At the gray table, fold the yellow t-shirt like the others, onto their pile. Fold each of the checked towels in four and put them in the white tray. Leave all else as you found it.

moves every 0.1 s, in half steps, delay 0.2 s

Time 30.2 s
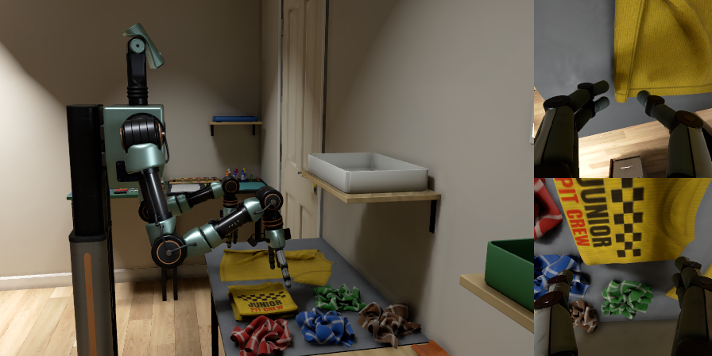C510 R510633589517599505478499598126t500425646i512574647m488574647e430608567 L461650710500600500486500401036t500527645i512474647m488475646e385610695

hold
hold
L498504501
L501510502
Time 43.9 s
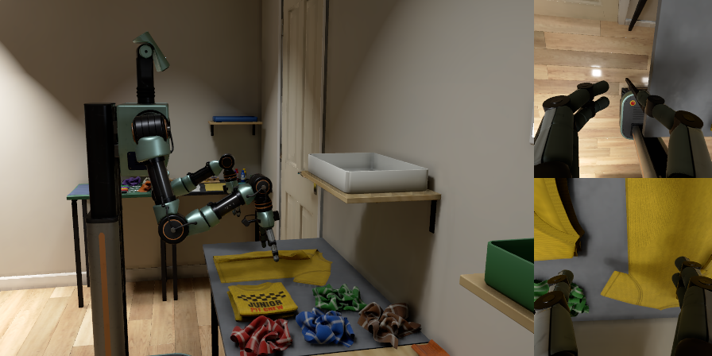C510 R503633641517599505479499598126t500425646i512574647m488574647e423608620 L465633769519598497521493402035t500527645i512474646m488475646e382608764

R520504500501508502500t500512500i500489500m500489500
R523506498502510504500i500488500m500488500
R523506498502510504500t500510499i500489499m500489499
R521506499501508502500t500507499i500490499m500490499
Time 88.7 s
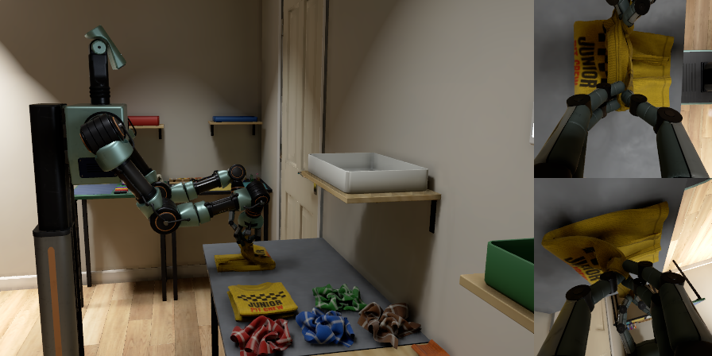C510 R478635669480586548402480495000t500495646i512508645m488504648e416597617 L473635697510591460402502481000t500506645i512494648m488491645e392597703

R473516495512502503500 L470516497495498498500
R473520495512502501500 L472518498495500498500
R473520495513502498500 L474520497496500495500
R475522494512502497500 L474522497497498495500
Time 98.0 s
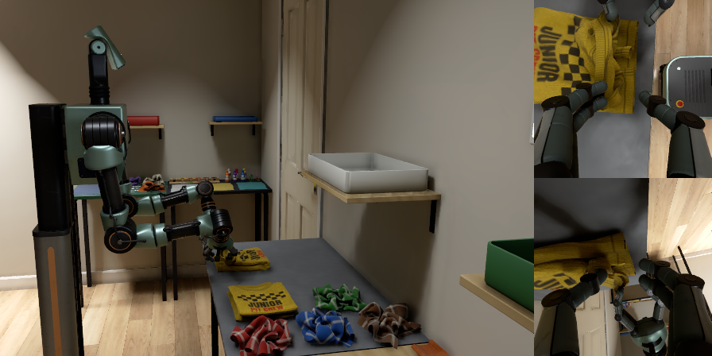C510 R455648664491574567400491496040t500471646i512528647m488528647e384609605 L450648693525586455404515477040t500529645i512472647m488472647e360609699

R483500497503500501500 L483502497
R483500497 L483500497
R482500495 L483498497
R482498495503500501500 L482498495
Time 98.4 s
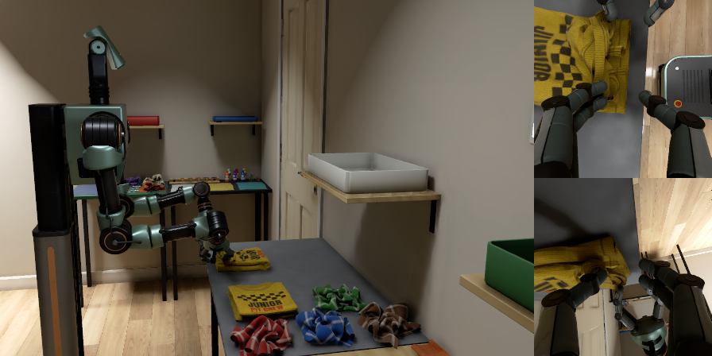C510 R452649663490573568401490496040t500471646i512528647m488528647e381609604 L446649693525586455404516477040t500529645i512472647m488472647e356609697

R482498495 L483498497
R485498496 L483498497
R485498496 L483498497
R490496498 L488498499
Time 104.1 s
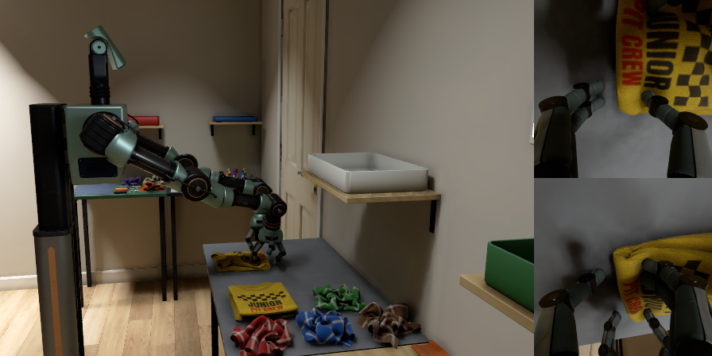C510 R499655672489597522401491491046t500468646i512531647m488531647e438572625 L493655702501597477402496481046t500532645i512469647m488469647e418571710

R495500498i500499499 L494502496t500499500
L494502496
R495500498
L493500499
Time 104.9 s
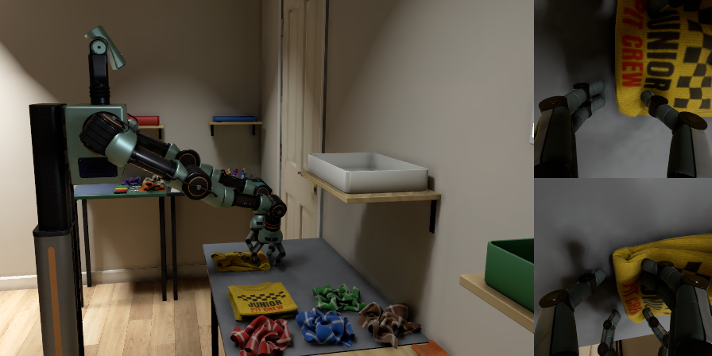C510 R499656673489597522401491491046t500468646i512531646m488531647e439571625 L493656701501597477402496480045t500532645i512469647m488469647e420566710

Ri500500501 Lt500501501
hold
hold
Lt500501500
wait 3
Rt500505500i500495500m500495500 Lt500495500i500505500m500505500
L493498499
R493500499t500505500i500495500m500495500 Lt500495500i500505500m500505500
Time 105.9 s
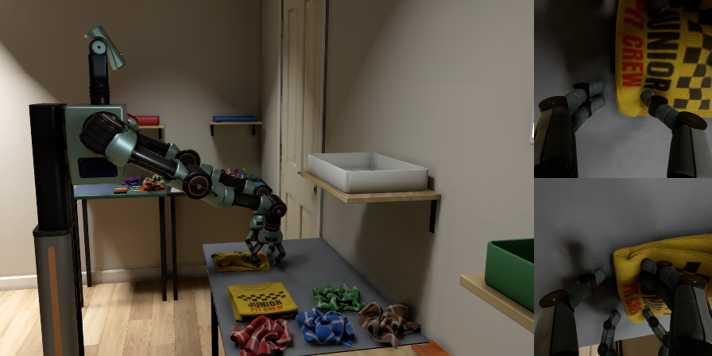C510 R499656673489597522401491491045t500468646i512530647m488531647e439570625 L493656701501597477402496480045t500531645i512470647m488469647e420566710

R493498499t500505500i500495500m500495500 L492500497t500495500i500505500m500505500
R492500497t500505500i500495500m500495500 L490500498t500495500i500505500m500505500
R492500497t500505500i500495500m500495500 Lt500495500i500505500m500505500
Rt500505500i500495500m500495500 L493498499t500495500i500505500m500505500
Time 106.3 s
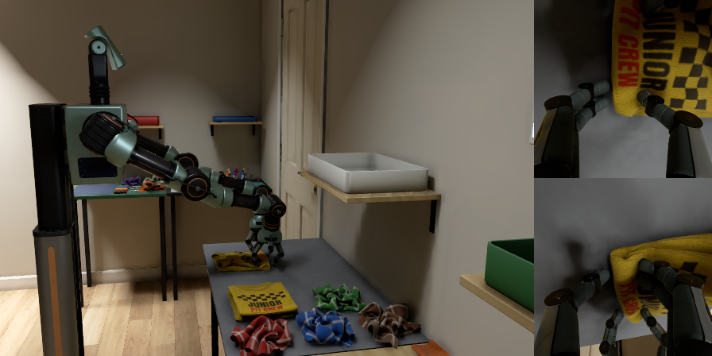C510 R498656673489597522401491491033t500475646i512527647m488525647e438572625 L493656701501597477402496480033t500526646i512476647m488476647e418569710

R493500499t500505500i500495500m500495500 L492500497t500495500i500505500m500505500
R493500499t500505500i500495500m500495500 L492502497t500495500i500505500m500505500
R493502499t500505500i500495500m500495500 L493502499t500495500i500505500m500506500
R493502499t500505500i500495500m500494500 L493502499t500494500i500505500m500506500
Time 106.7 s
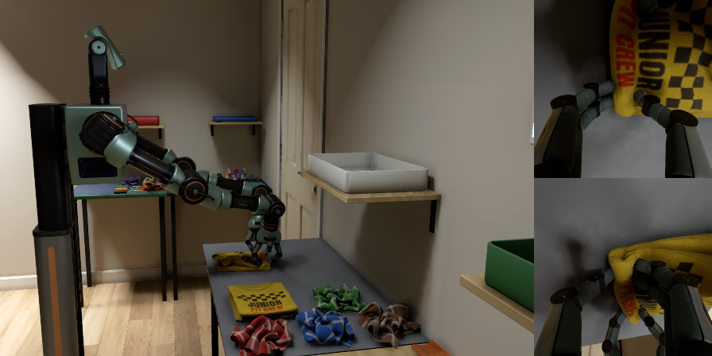C510 R497656672489597522401491491023t500481646i512523647m488520647e437574625 L492656701501597477402496480023t500522646i512482647m488481647e416573709

R493502499t500505500i500495500m500494500 L493502499t500494500i500505500m500506500
R493502499t500505500i500495500m500494500 L492502497t500499500i500506500m500506500
R495502498t500506500i500495500m500494500 L493502499i500506499m500507499
R495502498t500506500i500495500m500493499 L493502499t500500499i500506499m500507499
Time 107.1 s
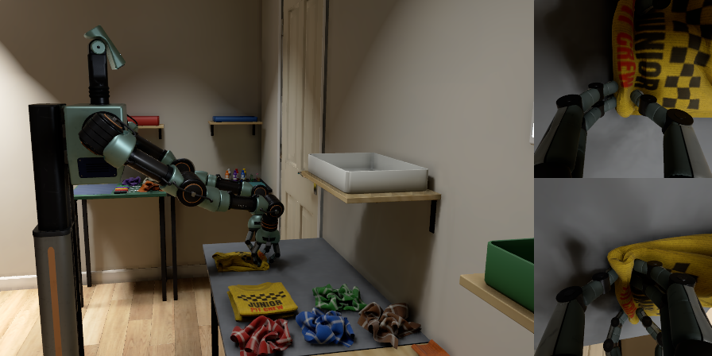C510 R497656672489597522401491491013t500486646i512519647m488514647e435576625 L491656701501597477402496480014t500518646i512487647m488486647e415575709

R493502499t500507499i500494500m500492499 L490502498i500506500m500508499
Rt500503499m500492499 Li500505500m500507499
Ri500496500m500494499 Li500506500m500508499
Rt500512495i500492497m500490496 L495504498t500499500i500507499m500508499
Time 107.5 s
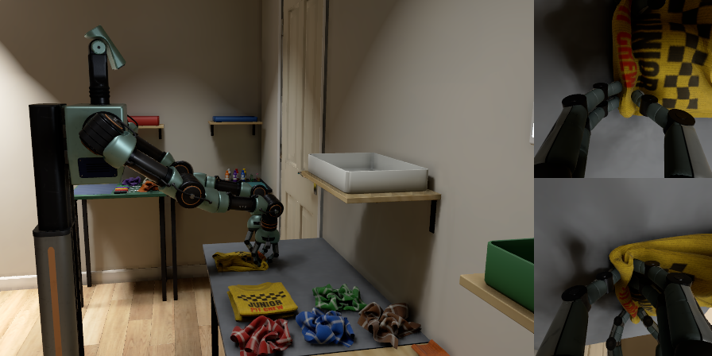C510 R496655673489597522401491491006t500490647i512516647m488511648e434578625 L490656701501597477402496480011t500519646i512492647m488491648e413577708

R496502497t500522489i500485494m500484492 Li500503499m500504499
Rt500529484i500479491m500478488 Lt500489497i500509496m500510495
Rt500527484 Lt500479492i500515492m500517491
Lt500473487i500521489m500522488
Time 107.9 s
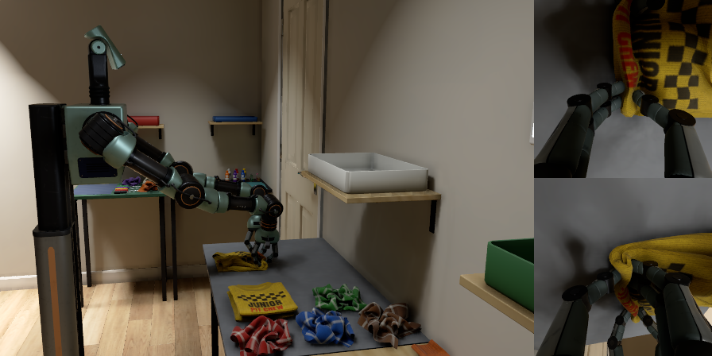C510 R496655673489597522401491491003t500491646i512513646m488510648e434578625 L490656701501597477402496480008t500520646i512495648m488494648e413578708

Lm500520489
hold
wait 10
R494488496 L493488499
R491472495 L490472498
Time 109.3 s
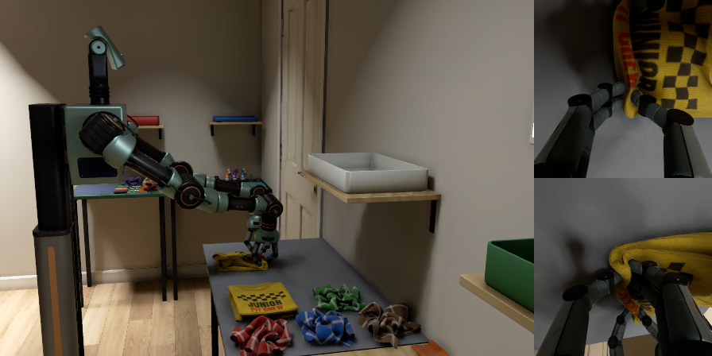C510 R496655673489597522401491491002t500492646i512513646m488510648e433578625 L490656701501597477402496480003t500517645i512497647m488496647e413578708

R488462494 L488462497
R488458494 L485460496
R487460495501500502500 L485460496
R485462496503500501500 L485462496
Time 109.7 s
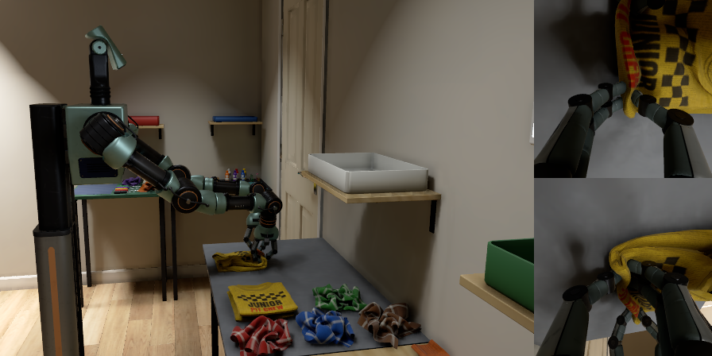C510 R495651672489597522401491491002t500492646i512512646m488510648e430582625 L489652700501597477402496480003t500517645i512497647m488496647e410582706

R485462496504500503500i500483492 L483462497499502498500
R482464495506502504500 L483464497496502497500
R482462495507504506500 L480464496496502495500
R480466494510504506500 L478466495496502495500
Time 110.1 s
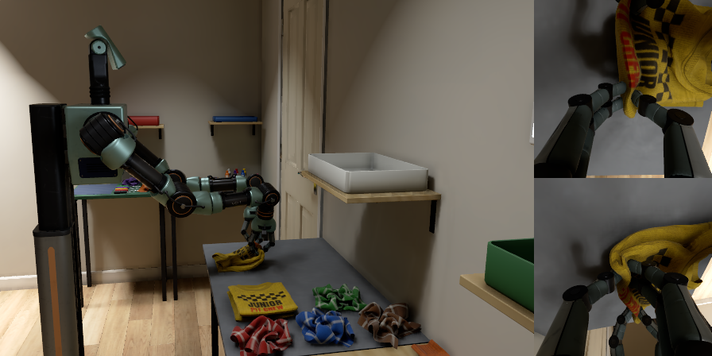C510 R492644671488597523401490491002t500492646i512512646m488510648e426585625 L487644700502597476402497480003t500517645i512497647m488496647e406586704

R480466494512506506500 L478466495493502494500
R479468492513508505500 L478468495493502494500
R477470493514508507500 L476468496492502493500
R477470493514506507500 L476470496492504493500
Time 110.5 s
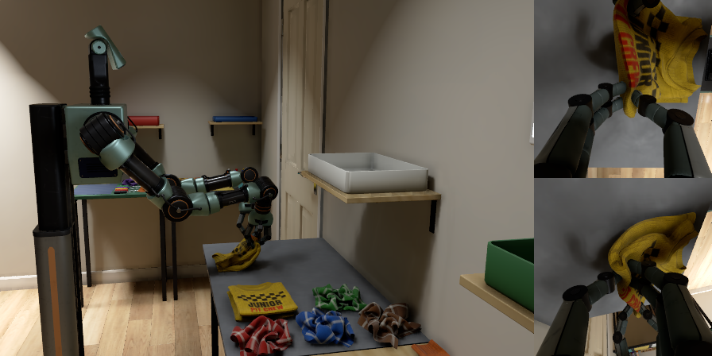C510 R489636671486594531401487493002t500492646i512512646m488510648e423589623 L483637699505596473402500481003t500517645i512497647m488496647e401590702

R486480493508504503500 L483482497494502496500
R494492496 L493492499
hold
hold
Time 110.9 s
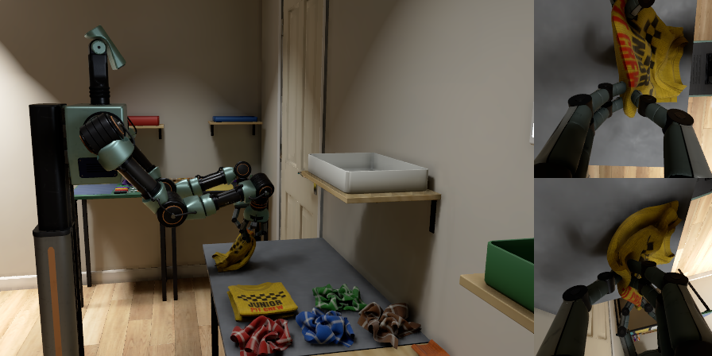C510 R485631670484591539401484496002t500492646i512512646m488510648e420592621 L479632698509594468402503483003t500517645i512497647m488496647e397594702

hold
hold
hold
hold
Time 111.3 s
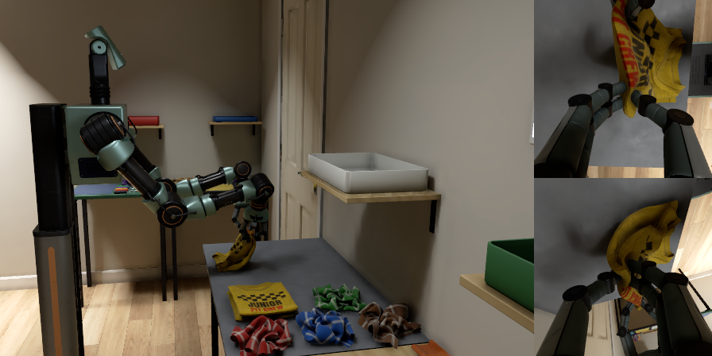C510 R485631670484591539401484496002t500492646i512512646m488510648e420592621 L479632698508594467402503483003t500517645i512497647m488496647e397594702

hold
R496488500502508504500 L504488500504508498500
R496478500503514507500 L512476501507516497500
R496472500503516507500 L516470501508518498500
R496472500503516507500 L515470499508518498500
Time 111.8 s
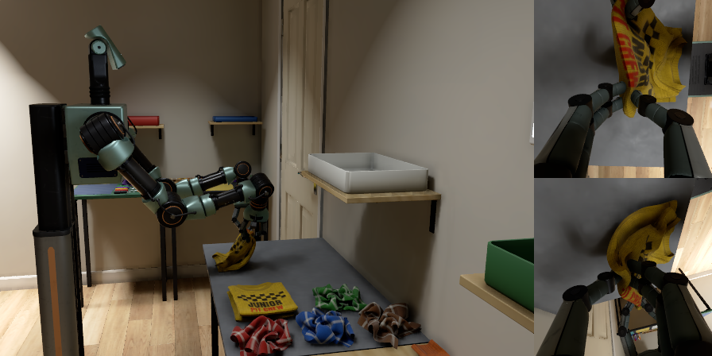C510 R485630670484590540401483498002t500492646i512512646m488510648e420592620 L479631698508594468401503484003t500517645i512497647m488496647e398593702

R496474500503518507500 L515472499508518498500
R496474500503518507500 L516472501510518498500
R494472501503516507500 L514470502510518498500
R493472499503516507500 L513470500510518498500
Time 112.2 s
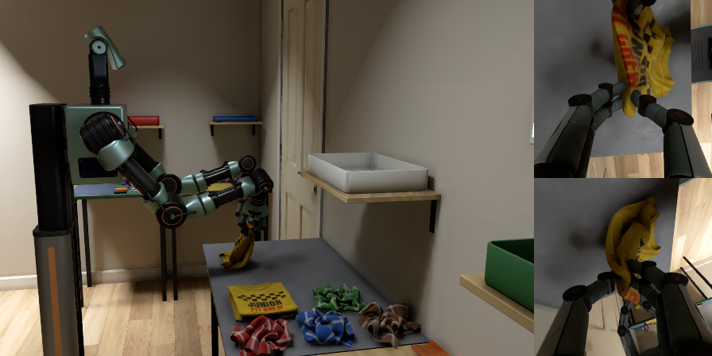C510 R484625670484589544403478510002t500492646i512512646m488510648e420593620 L483626699506596473400505498003t500517645i512497647m488496647e403589702

R495474498503518507500 L515470499508518498500
R496474500503518505500 L515472499508518498500
R496474500503518507500 L514472502510518498500
R494474501503516507500 L514472502510518498500
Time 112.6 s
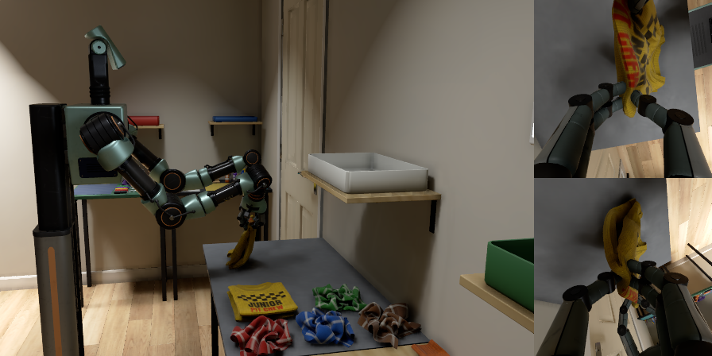C510 R483620670486587548406473521002t500492646i512512646m488510648e419593619 L486620699504598478401506511003t500517645i512497646m488496647e408584701

R494472501503516507500 L514470502511518499500
R494472501503516507500 L513470500509518500500
R496472500503518507500 L514472502508518498500
R496474500501516506500 L514474502508516498500
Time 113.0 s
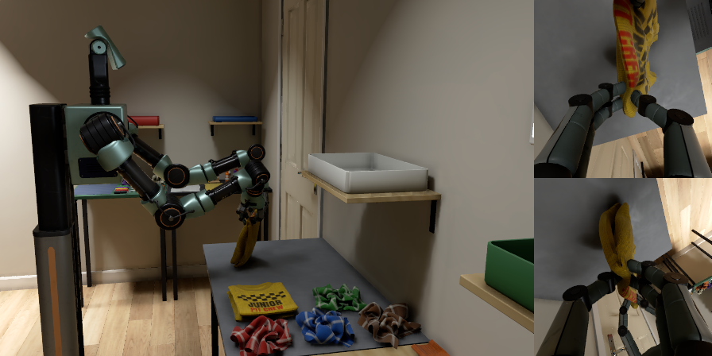C510 R483615671488585551410468531002t500492646i512512646m488510648e419594619 L490615699502599485403506524003t500517645i512497646m488496647e412579700

R496482500502510504500 L507482501505510497500
R497492499501504502500
hold
L498498501
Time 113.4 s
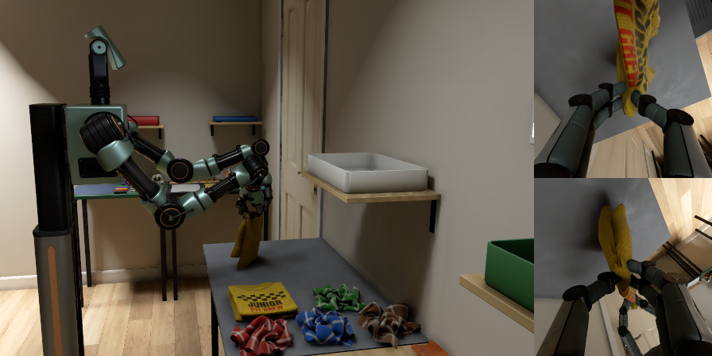C510 R482610671490584554416464540001t500492646i512512646m488510648e418594619 L493610700502599490406505535003t500517645i512497646m488497647e415574699

hold
hold
hold
hold
